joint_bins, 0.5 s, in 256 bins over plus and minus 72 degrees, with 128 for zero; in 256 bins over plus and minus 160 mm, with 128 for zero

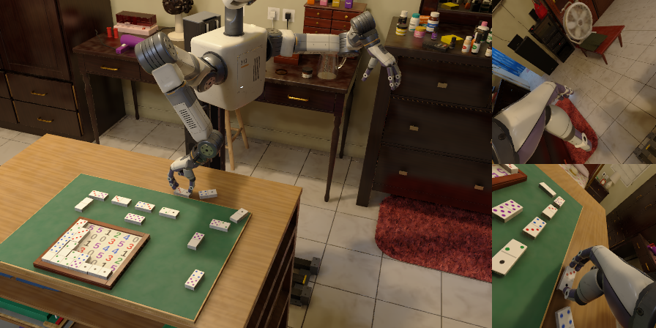R joints -22 127 -28 127 -72 65 10, 200 -472 854, -1 0 -100, -98 -21 1, 42, tips 15 18 124, 24 75 125, 6 75 125, -10 40 66, -21 39 60. L joints 83 46 -53 107 63 -101 49, 569 214 1110, 0 0 -100, -100 0 0, 96, tips 15 12 123, 21 -106 124, 4 -106 125, -13 -107 122, -28 -104 102. Torso joints 650. Base. Camera 1151 -1399 1814, -50 67 -55, 80 60 2

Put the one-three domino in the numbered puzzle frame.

128 128 128 127 128 128 128 195 128 116 128 128 140 128 128 141 128 128 128 128 128 128 128 128 128 128 128 128 128 128 255 128 128 128 128 128 128 128 128 128 128 128 128 128 128 128 128 128 128 128
